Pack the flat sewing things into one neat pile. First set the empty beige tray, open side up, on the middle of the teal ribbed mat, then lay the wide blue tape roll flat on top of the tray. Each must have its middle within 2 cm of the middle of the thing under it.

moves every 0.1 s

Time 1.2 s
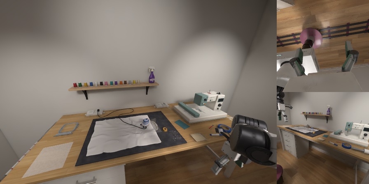C521 R604627322500600500598500520126e538503239

hold
B500496498
B500486494
B500473489
B501460483
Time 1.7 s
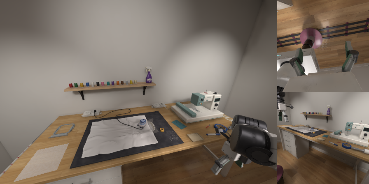C521 R604627322500600500598500520126e536502238

B502449479
B502441475
B503436473
B505435473
B506438474
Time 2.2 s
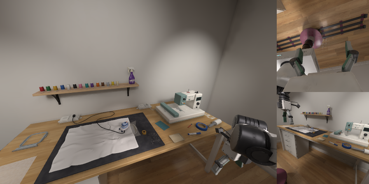C521 R604627322500600500598500520126e534503237

B506444476
B506452479
B506462483
B505475489
B502488495
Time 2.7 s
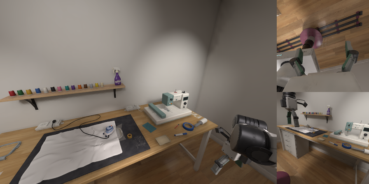C521 R604628322500600500598500520126e537503238

hold
hold
hold
hold
hold
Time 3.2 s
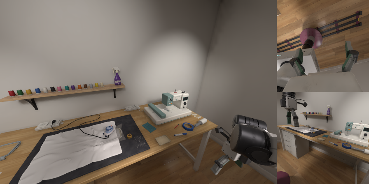C521 R604627322500600500598500520126e538503239

hold
hold
hold
R496502507500500500486
R490505515500502499500
R482510528501506498500
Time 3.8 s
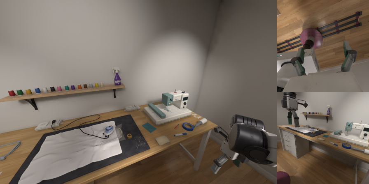C521 R603628324500600500598500520113e539502240

R475515539502511497500
R471517545503516496500
R470517548503520495500
R470517548504522495500
R470517547505523495500
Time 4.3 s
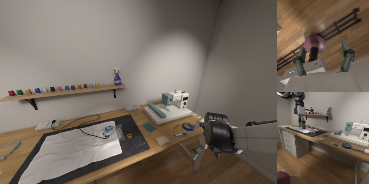C521 R591635343508600502600492496112e546502250

R470517547506522495500
R470517547506522495500
R469517547507522495500
R470517548507522495500
R470517547507522496500
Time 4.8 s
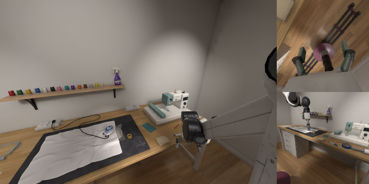C521 R578642363518598506592486463112e549504268

R470517547507522496500
R470517547508522496500
R470516547509521496500
R470517547509521496500
R470517547509521496500
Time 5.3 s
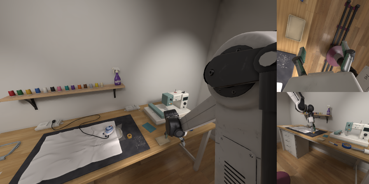C521 R565650384527596510573486433112e546509288

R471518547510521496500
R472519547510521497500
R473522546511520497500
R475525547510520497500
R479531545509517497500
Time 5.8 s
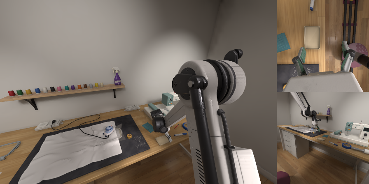C521 R553659404536592514548494413112e539519308

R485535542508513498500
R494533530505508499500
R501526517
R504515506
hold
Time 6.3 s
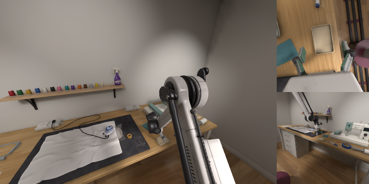C521 R551671416540590515536499407112e536531323

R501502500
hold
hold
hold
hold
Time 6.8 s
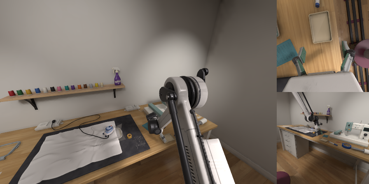C521 R551672416540590515537500407112e536531323

R506501503
R515503506
R529507512
R538512516
R538520516
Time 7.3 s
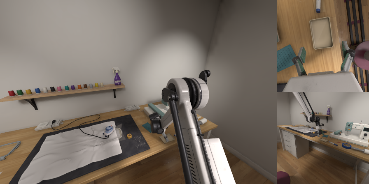C521 R559674420540590515537500407112e540533326

R532527513
R521527508
R513521505
R507513502
R504508501500500500460
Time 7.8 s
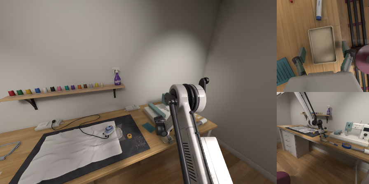C521 R568683423540590515537500407112e544540333

R502504501500500500460
R501503501500500500460
R500501500500500500460
R500500500500500500460
R500500500500500500490
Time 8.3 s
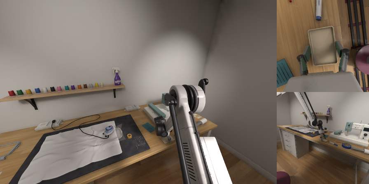C521 R569685423540590515537500407082e545541334

R500500500500500500490
R500500500500500500490
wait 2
R500497500
R500491500
R499479500500498500500
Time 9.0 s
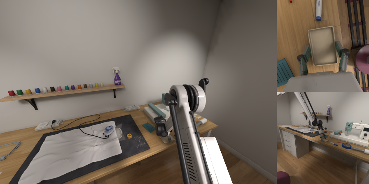C521 R569684423540590515537500407082e545541333

R497469501500496500500
R494466504501489500500
R491470506501483500500
R488477509500479500500
R486482510500477500500
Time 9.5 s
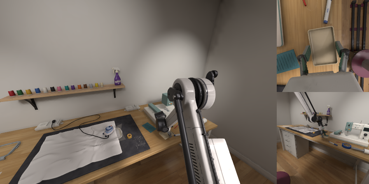C521 R566671425537590522552500415082e544532325

R484487512500477500500
R482490512501477500500
R482493512501477500500
R481496513500476500500
R481498513500476500500
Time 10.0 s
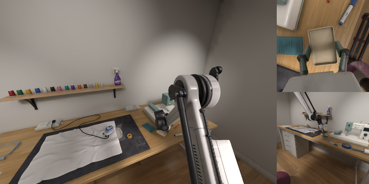C521 R559667431527590533578500438082e544529322

R481499514500477500500
R480499513500477501500
R481499514500477501500
R481500514500477501500
R482500515501477500500
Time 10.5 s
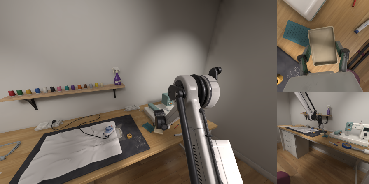C521 R550667437514591540595500469082e544530322

R482500515501476500500
R482500515500476500500
R483500515500477501500
R483500516500477501500
R484500516500477501500
